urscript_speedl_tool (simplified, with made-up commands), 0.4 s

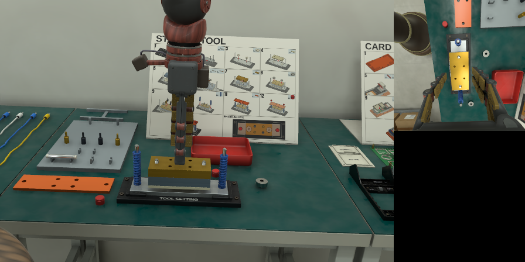R -18 333 707, -1 100 0, 0 0 100, 70. Camera 1246, 2 39 92, 100 -4 0

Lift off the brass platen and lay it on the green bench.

speedl(in_tool([0.001, 0.001, 0.065, 0.00, 0.00, 0.00]), a=5)
rq_move(119)
